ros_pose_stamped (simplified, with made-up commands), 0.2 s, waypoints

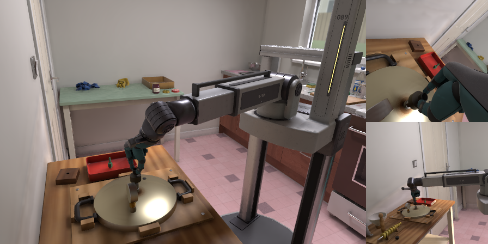R 700 -100 986, -1 0 -100, 6 -100 -1, 0, tips 16 33 121, 16 61 122, 7 32 70, -7 29 64, -17 31 56. Base. Camera 1066 520 1413, -63 -69 -35, -75 67 3
pose: {position: {x: 0.7001, y: -0.1001, z: 0.9862}, orientation: {x: -0.999, y: -0.032, z: 0.006, w: 0.002}}
gripper: {position: 0.0000}
thumb: {thumb_x: 0.0155, thumb_y: 0.0333, thumb_z: 0.1212}
index: {index_x: 0.0162, index_y: 0.0614, index_z: 0.1221}
middle: {middle_x: 0.0071, middle_y: 0.0324, middle_z: 0.0701}
ring: {ring_x: -0.0074, ring_y: 0.0290, ring_z: 0.0639}
little: {little_x: -0.0167, little_y: 0.0307, little_z: 0.0564}
base: {forward: 0.0000, left: 0.0000, turn_left: 0.000}

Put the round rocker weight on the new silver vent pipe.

pose: {position: {x: 0.6999, y: -0.0998, z: 0.9813}, orientation: {x: -0.999, y: -0.032, z: 0.006, w: 0.002}}
thumb: {thumb_x: 0.0165, thumb_y: 0.0443, thumb_z: 0.1176}
index: {index_x: 0.0179, index_y: 0.0494, index_z: 0.1191}
middle: {middle_x: 0.0070, middle_y: 0.0325, middle_z: 0.0701}
ring: {ring_x: -0.0078, ring_y: 0.0293, ring_z: 0.0623}
little: {little_x: -0.0166, little_y: 0.0310, little_z: 0.0578}
